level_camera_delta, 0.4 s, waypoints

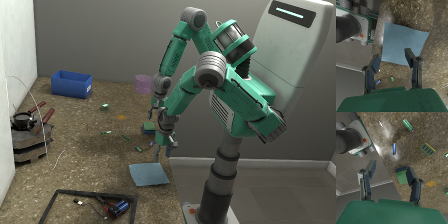R 44 763 1435, 0 100 0, -91 0 41, 73. L 81 806 1164, 0 100 0, -75 0 -67, 60. Base. Camera 916, 6 44 90, 99 -13 0

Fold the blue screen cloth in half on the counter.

R505515475500488500491 L510515490500513500488 B500500500
